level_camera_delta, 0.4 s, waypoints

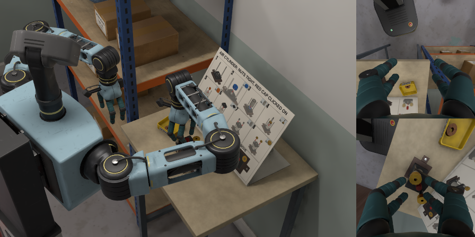R 24 1119 1085, 7 100 -4, 50 0 87, 35, tips 19 -26 131, 19 26 131, -19 24 131, -19 -24 131. L -221 1096 1177, 0 100 0, -49 0 87, 72, tips 19 44 131, 19 -44 131, -19 -44 131, -19 44 131. Base. Camera 1255, 0 69 72, 100 -1 0

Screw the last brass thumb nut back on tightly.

R499500519500373500499i500500500m500501500r500500500 L500500500500500500499t500500500i500500500m500500500r500501500 B500500500
